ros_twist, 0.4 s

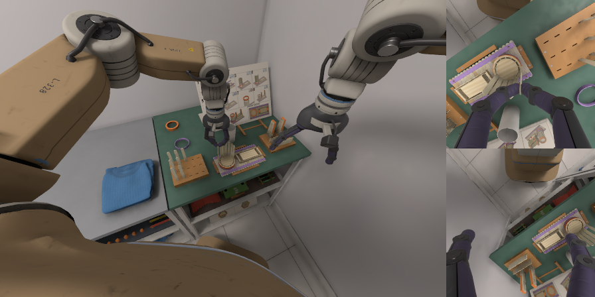R 399 -94 267, 0 0 -100, 0 100 0, 126, tips 0 -74 146, 0 74 147. L 460 172 143, 0 -2 -100, -23 97 -2, 0, tips 0 7 146, 0 -6 146. Base. Head 19 50. Camera 94 25 587, 61 21 -77, 32 -95 0

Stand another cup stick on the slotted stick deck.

right_twist: {linear: {x: 0.000, y: 0.000, z: 0.000}, angular: {x: 0.00, y: 0.00, z: 0.00}}
right_gripper: {position: 0.126}
right_thumb: {thumb_x: 0.000, thumb_y: 0.000, thumb_z: 0.000}
right_index: {index_x: 0.000, index_y: 0.000, index_z: 0.000}
left_twist: {linear: {x: 0.010, y: -0.010, z: -0.012}, angular: {x: 0.00, y: -0.01, z: 0.05}}
left_gripper: {position: 0.000}
left_thumb: {thumb_x: 0.000, thumb_y: 0.000, thumb_z: 0.000}
left_index: {index_x: 0.000, index_y: 0.000, index_z: 0.000}
cmd_vel: {linear: {x: 0.000, y: 0.000}, angular: {z: 0.000}}
head: {pan: 0.00, tilt: 0.00}
